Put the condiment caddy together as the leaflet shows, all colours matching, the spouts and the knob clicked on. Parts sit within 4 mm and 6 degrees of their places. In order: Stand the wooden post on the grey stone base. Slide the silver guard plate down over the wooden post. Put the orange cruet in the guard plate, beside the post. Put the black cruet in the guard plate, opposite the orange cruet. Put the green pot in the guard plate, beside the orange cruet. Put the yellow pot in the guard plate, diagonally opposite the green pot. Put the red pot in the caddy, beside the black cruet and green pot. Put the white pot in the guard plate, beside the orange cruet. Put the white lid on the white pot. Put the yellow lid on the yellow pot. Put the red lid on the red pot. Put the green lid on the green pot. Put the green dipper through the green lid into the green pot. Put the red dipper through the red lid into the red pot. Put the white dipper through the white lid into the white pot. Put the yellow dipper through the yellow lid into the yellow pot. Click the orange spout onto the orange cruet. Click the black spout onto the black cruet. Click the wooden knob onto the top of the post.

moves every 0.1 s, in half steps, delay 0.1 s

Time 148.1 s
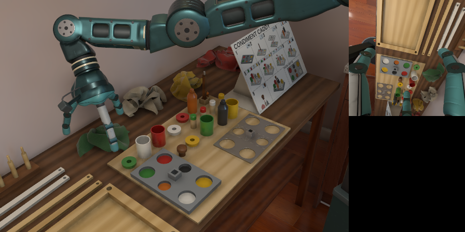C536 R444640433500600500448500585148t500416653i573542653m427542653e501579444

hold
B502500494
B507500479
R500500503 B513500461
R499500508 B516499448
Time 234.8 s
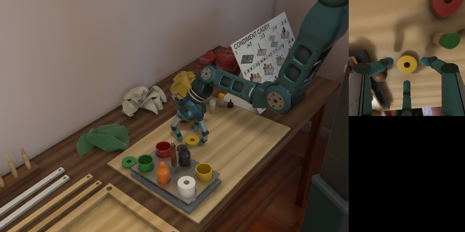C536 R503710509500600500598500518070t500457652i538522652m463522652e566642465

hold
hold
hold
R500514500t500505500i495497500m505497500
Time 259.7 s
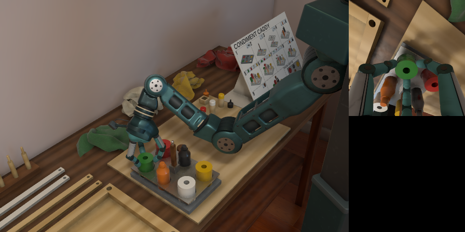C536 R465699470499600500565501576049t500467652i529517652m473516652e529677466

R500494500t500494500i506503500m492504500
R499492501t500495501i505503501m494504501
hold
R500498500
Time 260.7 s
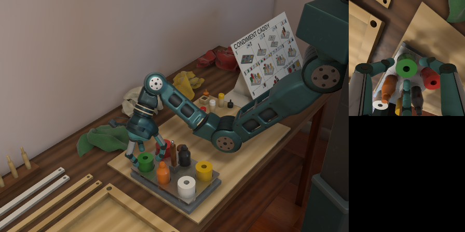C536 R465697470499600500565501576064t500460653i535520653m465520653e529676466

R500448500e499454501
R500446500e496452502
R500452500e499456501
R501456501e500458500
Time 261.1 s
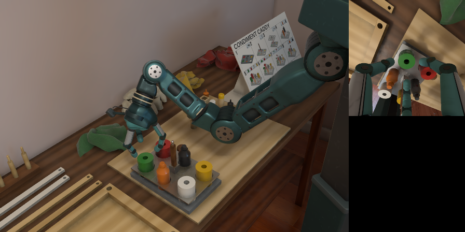C536 R464687470499600500565501576064t500460653i535520653m465520653e528667466

R500458500e500458500
R500458500e500458500
R500458500e500458500
R500460500e503458500
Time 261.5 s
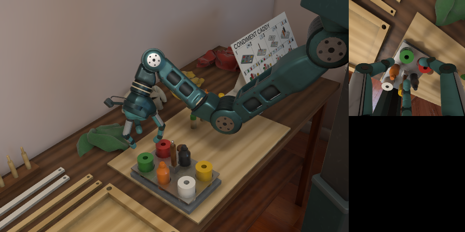C536 R464678470499600500565501576064t500460653i535520653m465520653e528659466

R500466500e504460498
R500478500e507470498
hold
hold
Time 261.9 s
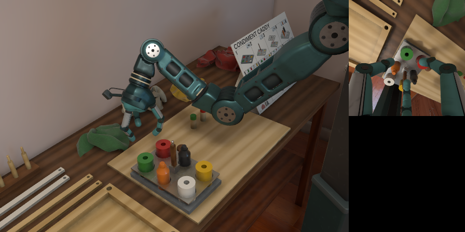C536 R464672470499600500565501576064t500460653i535520653m465520653e529651466

hold
R500498500
hold
R506502508t500505500i495497500m505497500
R518508528500502500500t500511500i491495500m509495500
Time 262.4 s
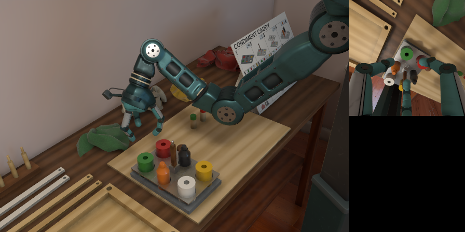C536 R464672470499600500565501576064t500460653i535520653m465520653e529650466

R533516549500506500500t500507499i491495498m509495498
R547522570500508500500t500501500i499499500m501499500
R556528584499508499500t500503500i497499500m502499500
R558530588500508500500t500511497i489493496m511493496
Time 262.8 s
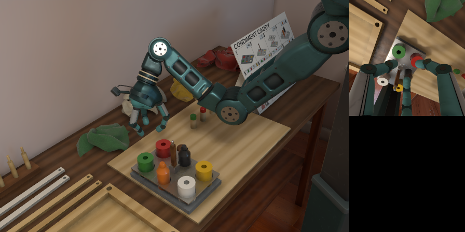C536 R470675479499600500567501574046t500468652i527515652m474515652e534653469

R558532588501508499500t500501500i499500500m501500500
R556534587501508499500t500504499i495497499m505497499
R558536585501508499500t500496501i504502502m496503502
R556536584501508499500t500499501
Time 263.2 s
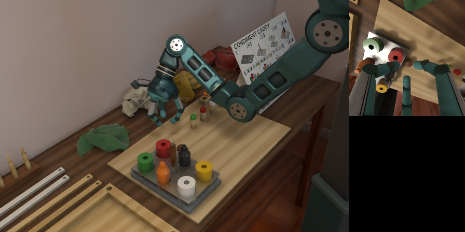C536 R482682497499600499572501570038t500472652i523513651m477513651e542656476

R558538585501510499500t500498501
R556540587500510500500
R556542584500508500500
R556540584501508499500
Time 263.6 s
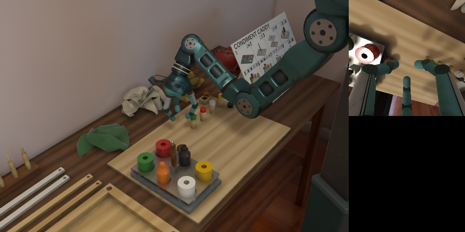C536 R494690515500600499576501565041t500471652i525514652m475514652e550657482

R549538574501508499500
R537534558
R524526536
R512512516501502501500
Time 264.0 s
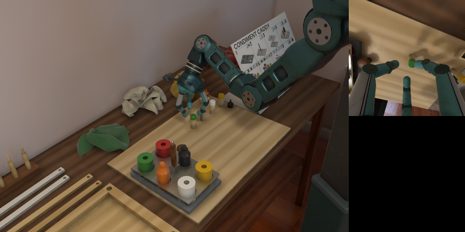C536 R504698530500600499579501561041t500471652i525514652m475514652e554656488

R502504504
hold
hold
hold
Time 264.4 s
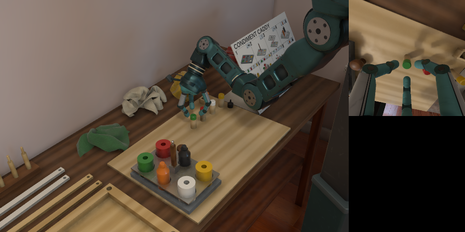C536 R505700532499600500580501561041t500471652i525514652m475514652e555656489

R500516500t500502500i499499500m501499500
R499530499t500508500i494497500m506497500
R500530497t500512500i490495500m509495500
R500520500t500511500i490494500m510494500
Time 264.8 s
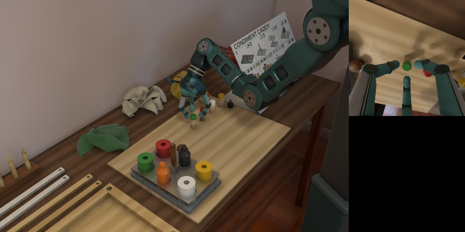C536 R505703532500600500580501560038t500473652i523514652m476514652e556656489

R500510500t500503499i496498499m504498499
Rt500513494i484490491m517490491
Rt500523486i472484480m528484480
Rt500526484i468482476m532482476
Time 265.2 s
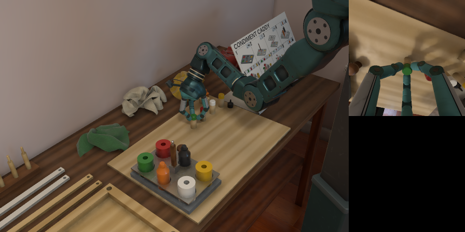C536 R505705532500600500580501560020t500483652i516509652m484509652e556657488

Ri469482476
R500496500
R500476500
R500450500m531482476
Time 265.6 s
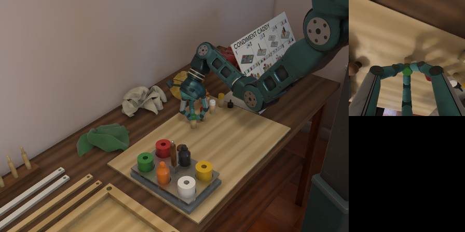C536 R505705532500600500580501561017t500485651i515508651m485509651e556657488

R498428496
R492418488
R473434459499504499500
R452458429500506497500
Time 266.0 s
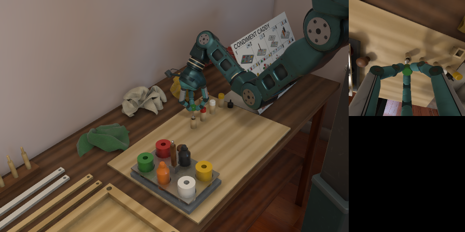C536 R505692531499600500580501560017t500485651i515508651m485509651e554655489

R442474409500502497500
R439476406500496500500
R441478408
R441480411
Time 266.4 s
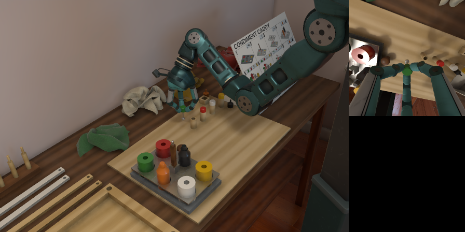C536 R494685514500600500580500560017t500485651i515508651m485509651e549657482

R441482411
R438484408
R439492406
R439500406
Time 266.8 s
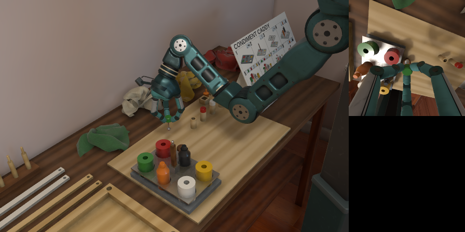C536 R481681495500600500580500560017t500485651i515508651m485509651e543657474

R441504408
R442506412
R454512428
R468516449
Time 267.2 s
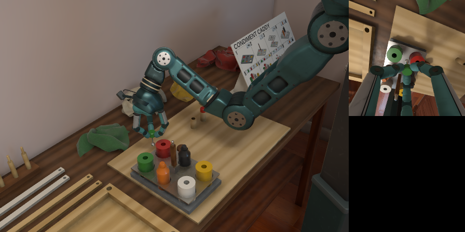C536 R469681476500600500580500560017t500485651i515508651m485509651e536656466

R483512474
hold
hold
hold
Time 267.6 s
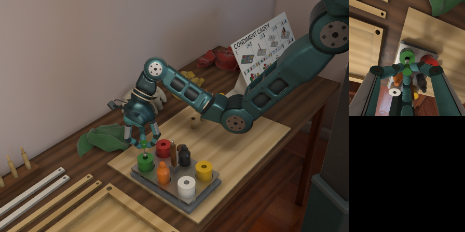C536 R464684469500600500580500560017t500485651i515508651m485509651e535656462

R501500501500498500500
hold
hold
R497504500
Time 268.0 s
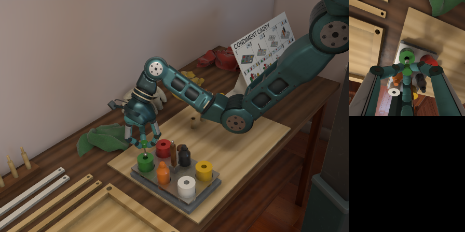C536 R465684470500600500579500561017t500485651i515508651m485509651e535656463

R496508502501500499500
R496512502
R497514500t500524486i468482475m532482475
R500520500
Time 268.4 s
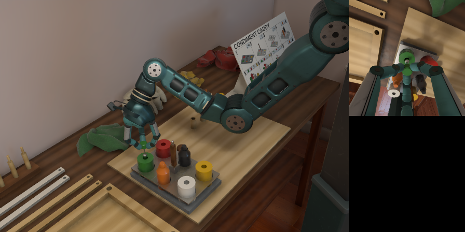C536 R464685470501600500579499561017t500485651i515508651m485509651e535655463

R500526500
R500530500
R500530500
R500526500
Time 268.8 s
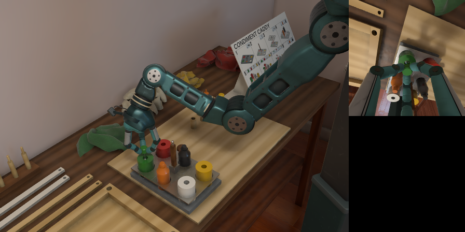C536 R464690470501600500579499561017t500485651i515508651m485509651e536656462

R500522500t500523486i469482476
R500518500
R500514500
R500508500
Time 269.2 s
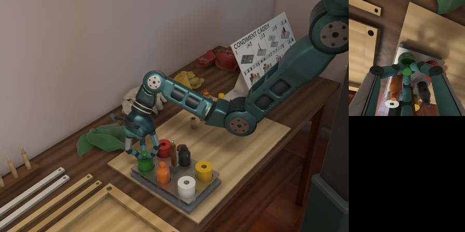C536 R464695470501600500579499561017t500485651i515508651m485509651e537657462

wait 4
Rt500512494i483490490m518490490
R500498500t500500501i499500500m501500500
Rt500499500i501500500m499500500
R500496500t500499500i501501500m499501500
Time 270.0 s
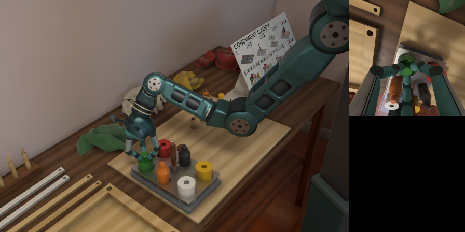C536 R464696470501600500579499561018t500484651i515509651m484509651e538658462

Rt500499499i501501499m499501499
R501492501t500498499i501501499m499501499
R506476508t500490500i508504500m492504500
R514460518500502500500t500490501
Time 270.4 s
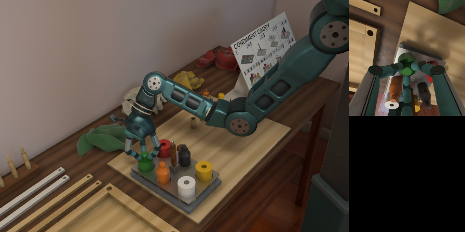C536 R464695470501600500579499561023t500482651i517510651m482510651e537657462

R533466547i506504501
R553486576500504500500t500497501m497502501
R565500592t500498501
R568506595499504499500
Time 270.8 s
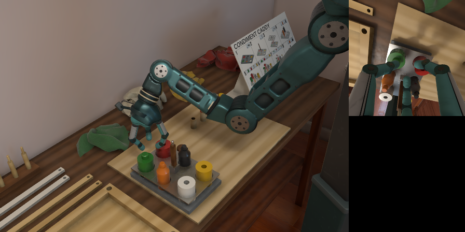C536 R470689479500600501580499560040t500472652i524514652m475514652e540658466

R566508593499504499500
R565508592500504500500
R565510592500504500500
R564512593500504500500
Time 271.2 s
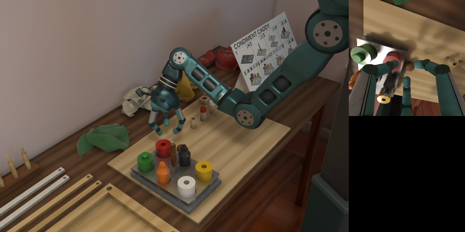C536 R484691498500600500582500557042t500471653i525514652m474515652e547660473

R565514595
R565514595500504500500
R565516592501504499500
R565516592501504499500
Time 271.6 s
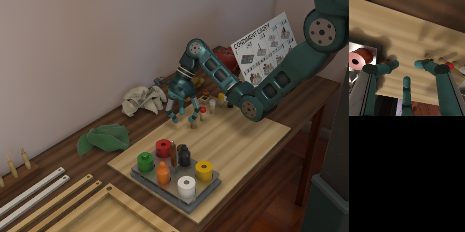C536 R497693517499600499583501555042t500471653i525514652m474515652e553659481

R565516592501504499500
R562516589
R550518573500502500500
R536518552500502500500
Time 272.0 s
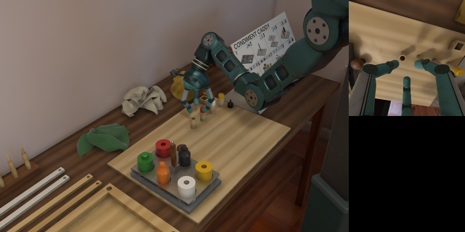C536 R510697536500600499585500553042t500471653i525514652m474515652e558656491

R520514526
R508504510
hold
hold
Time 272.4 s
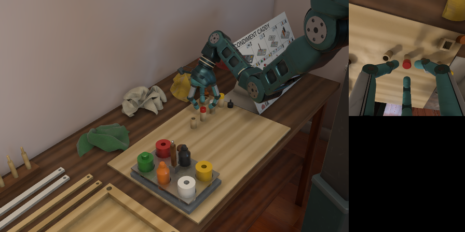C536 R515700543500600499585501552042t500471653i525514652m474515652e559654495

hold
R500516500t500506500i496498501m505497500
R500530500t500512500i491495501m510494500
R501532499t500513500i490494500m510494500
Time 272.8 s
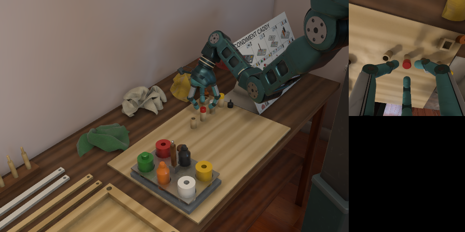C536 R515700543500600499585500552040t500472653i524514652m475514652e559654495

R500520500t500504498i496497498m504498498
Rt500513494i483490491m516490492
Rt500518490i477487486m523487486
R500500500t500523488i473484482m527484482
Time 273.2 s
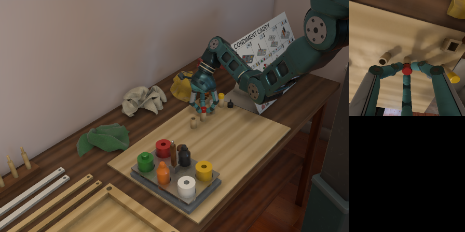C536 R516705543500600499585500552020t500483651i516509651m484509651e560654494

hold
Rt500519490i476486484m524486484
R500496500i476486485m524486485
R500478500t500518491m523486485
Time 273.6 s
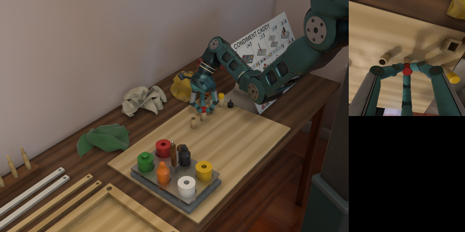C536 R516705543500600499585500552017t500484651i515509651m485509651e560654494

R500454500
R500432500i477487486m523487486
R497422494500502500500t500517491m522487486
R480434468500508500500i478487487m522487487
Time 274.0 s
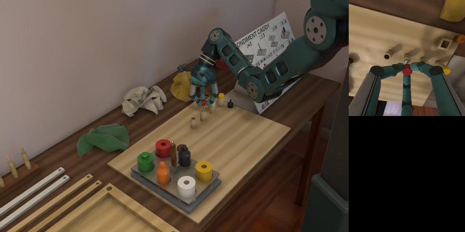C536 R515695543500600500585500552017t500484651i515509651m485509651e559654495

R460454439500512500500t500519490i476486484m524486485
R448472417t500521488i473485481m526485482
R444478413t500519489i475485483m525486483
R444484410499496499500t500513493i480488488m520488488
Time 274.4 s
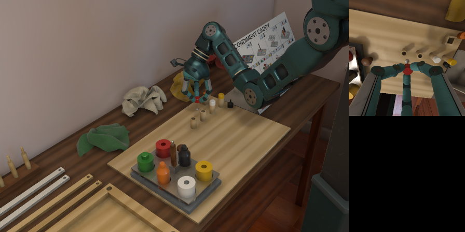C536 R507686530500600500588500547016t500486651i515509652m485509651e556656490

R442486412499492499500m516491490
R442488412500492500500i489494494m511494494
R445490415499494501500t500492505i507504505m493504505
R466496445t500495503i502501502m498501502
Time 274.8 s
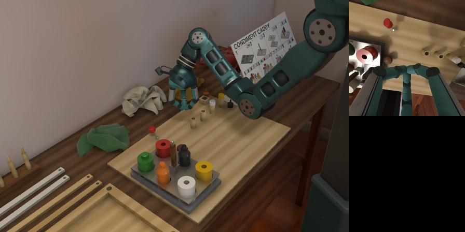C536 R496683512500600500586500551000t500493648i506504647m494504647e551658481

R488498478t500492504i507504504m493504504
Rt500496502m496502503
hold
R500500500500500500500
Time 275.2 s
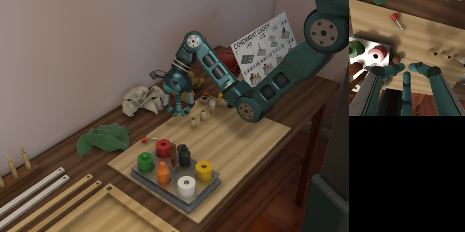C536 R493682507500600500585500552013t500485652i512507652m488507652e549659478

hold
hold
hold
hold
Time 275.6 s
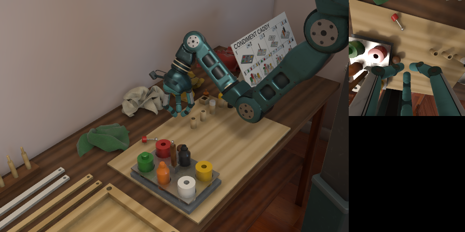C536 R492682507500600500585500552014t500484652i513508652m487508653e549659478

hold
hold
R475506504503508497500t500497500i503502500m497502500
R444512508504518493500t500491500i508505500m492505500
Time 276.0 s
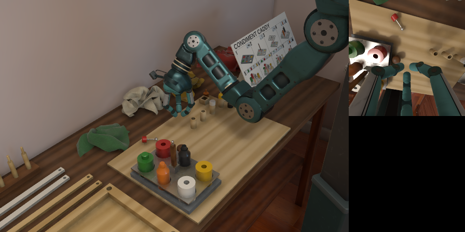C536 R492682507500600500586500552015t500484652i513508652m487508653e549659478

R413522512504528490500t500486500i512507500m487507500
R394528515505534491500t500486500i513507500m487508500
R387534516504538493500
R390536516504536493500
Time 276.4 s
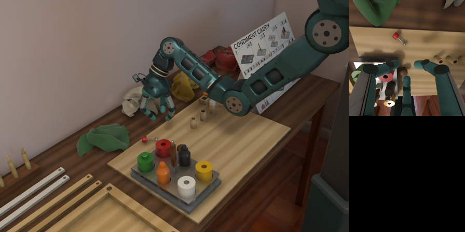C536 R474687510507600502594493533043t500470652i525515652m475515653e539653479

R409532514505530494500
R428526510504524496500
R459516506503514500500
hold
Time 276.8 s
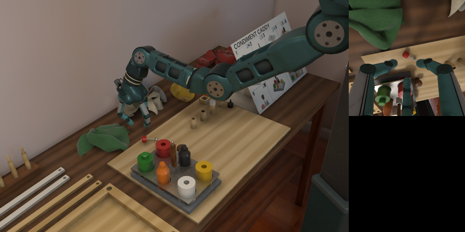C536 R458693512513599501598487515049t500467652i529516652m471516653e525640481

hold
hold
hold
R499502501
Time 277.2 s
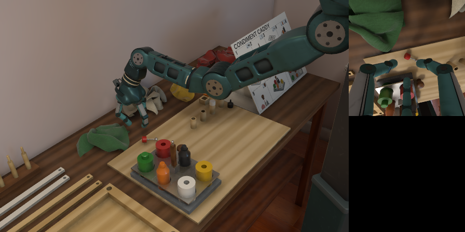C536 R456694513512599502598488513050t500467652i529517652m471517653e524639481

R499510501e499510501
R500526500e499526501
R503542500e500540500
R500548500e500542500
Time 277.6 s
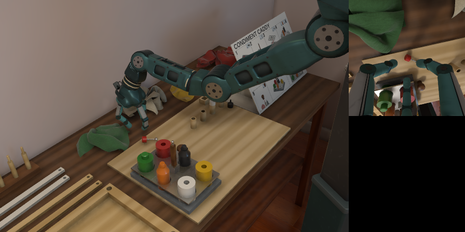C536 R456698513512599502598488513050t500467652i529517652m471517653e524641481

R500542500e500542500
R500530500e499536501
R500512500e499520501
hold
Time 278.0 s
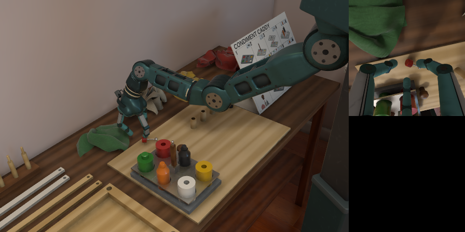C536 R456705513512599502598488513050t500467652i529517652m471517653e524650481

hold
hold
hold
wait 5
R501528499t500506500i496498500m505497500
